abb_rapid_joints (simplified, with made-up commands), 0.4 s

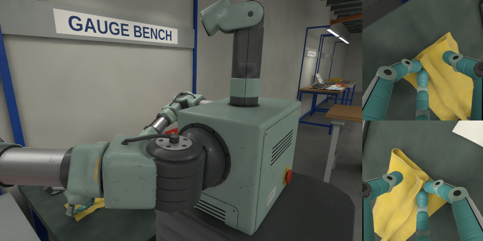R joints 92 13 -113 111 -155 92 83, 512 -15 886, 50 -2 -87, -87 3 -50, 25, tips 0 -41 147, 9 5 147, -9 5 147. L joints 95 42 -120 123 -156 76 73, 515 193 886, 50 -2 -87, 87 -3 50, 25, tips 0 41 147, 9 -5 147, -9 -5 146. Torso joints 377. Base. Camera -167 452 1372, 62 -74 -26, -77 -64 0
T_ROB_R: MoveAbsJ [91.5,12.8,-113.0,111.2,-154.6,91.8,83.4], v10, fine, tool0;
T_ROB_R: g_MoveTo 25.1;
T_ROB_R: Set_thumb [0.0,-41.3,146.8];
T_ROB_R: Set_index [8.6,5.4,146.8];
T_ROB_R: Set_middle [-8.9,5.0,146.5];
T_ROB_L: MoveAbsJ [95.1,42.1,-119.6,122.7,-155.9,75.8,72.9], v10, fine, tool0;
T_ROB_L: g_MoveTo 25.1;
T_ROB_L: Set_thumb [0.0,41.5,146.7];
T_ROB_L: Set_index [9.0,-5.0,146.6];
T_ROB_L: Set_middle [-8.5,-4.9,146.5];
Set_torso [377.2];
Set_base [0.0,0.0,0.0];

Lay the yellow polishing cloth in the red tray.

T_ROB_R: MoveAbsJ [92.9,13.7,-110.1,110.2,-147.3,91.3,79.0], v30, fine, tool0;
T_ROB_R: g_MoveTo 24.9;
T_ROB_R: Set_thumb [0.0,-41.7,146.8];
T_ROB_R: Set_index [8.4,5.2,146.7];
T_ROB_R: Set_middle [-8.3,5.1,147.1];
T_ROB_L: MoveAbsJ [97.9,42.2,-118.4,121.4,-146.3,75.1,67.9], v40, fine, tool0;
T_ROB_L: g_MoveTo 24.6;
T_ROB_L: Set_thumb [0.0,41.6,146.6];
T_ROB_L: Set_index [9.0,-5.0,146.8];
T_ROB_L: Set_middle [-8.0,-5.0,146.9];
